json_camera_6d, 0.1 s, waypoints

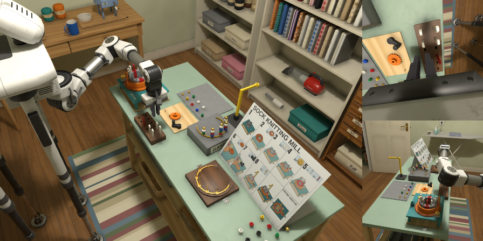R -120 -36 1409, 0 72 69, -84 37 -39, 12. Base. Camera 1083, 0 -72 -69
{"arm": {"position": [-0.120, -0.036, 1.409], "rotation": [0.538, 0.584, -0.608, -0.843, 0.373, -0.388], "gripper": 0.012}, "base": [0.000, 0.000, 0.000]}

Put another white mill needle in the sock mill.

{"arm": {"position": [-0.116, -0.006, 1.413], "rotation": [0.512, 0.596, -0.619, -0.859, 0.354, -0.370], "gripper": 0.012}, "base": [0.000, 0.000, 0.000]}
